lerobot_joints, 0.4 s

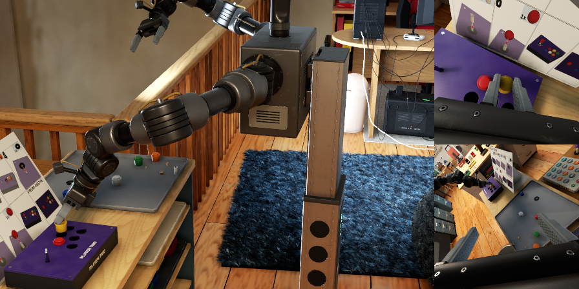R joints 98 47 -67 92 -67 36 -84, 569 -179 1299, 8 82 -57, 87 -33 -36, 110. L joints 94 74 -117 105 -39 -29 -54, 544 546 971, 56 16 -81, 28 -96 0, 23. Torso joints 820. Camera -294 1952 1784, 25 -90 -36, -96 -27 0
{"right_j1.pos": 97.5, "right_j2.pos": 47.0, "right_j3.pos": -67.4, "right_j4.pos": 91.7, "right_j5.pos": -66.8, "right_j6.pos": 35.8, "right_j7.pos": -84.4, "right_grip.pos": 100, "left_j1.pos": 93.7, "left_j2.pos": 74.4, "left_j3.pos": -116.7, "left_j4.pos": 104.5, "left_j5.pos": -39.1, "left_j6.pos": -28.8, "left_j7.pos": -53.6, "left_grip.pos": 21, "t1.pos": 820.1}

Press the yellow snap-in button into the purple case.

{"right_j1.pos": 97.5, "right_j2.pos": 47.0, "right_j3.pos": -67.4, "right_j4.pos": 91.8, "right_j5.pos": -66.8, "right_j6.pos": 35.8, "right_j7.pos": -84.3, "right_grip.pos": 100, "left_j1.pos": 91.2, "left_j2.pos": 73.7, "left_j3.pos": -117.2, "left_j4.pos": 103.3, "left_j5.pos": -35.8, "left_j6.pos": -29.2, "left_j7.pos": -54.7, "left_grip.pos": 0, "t1.pos": 820.1}
